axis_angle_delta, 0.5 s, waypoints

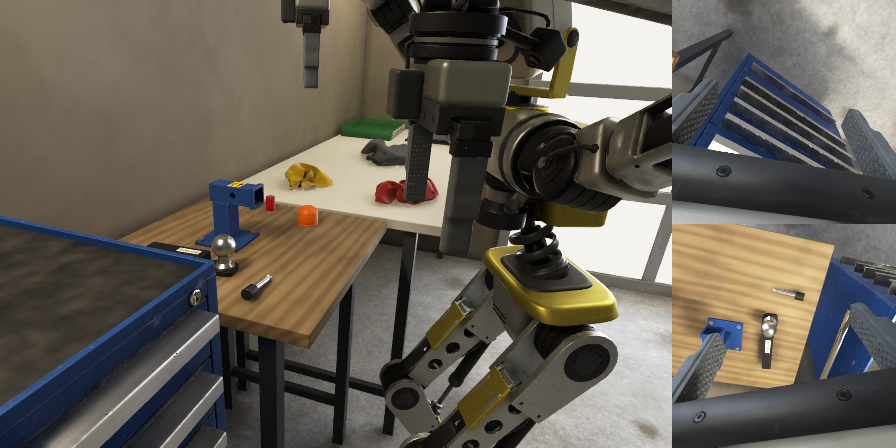R 403 28 387, 0 0 -100, 0 100 0, 110. L 305 407 303, 0 0 -100, 0 100 0, 110. Base. Camera 422 754 426, -9 -93 -37, -100 8 4

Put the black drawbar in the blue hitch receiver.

right position: -0.1 0.0 0.0
left position: 0.0 0.0 0.0; rotation: -0.01 -0.98 0.18 0.1
base: 7.8 -0.4 -4.6
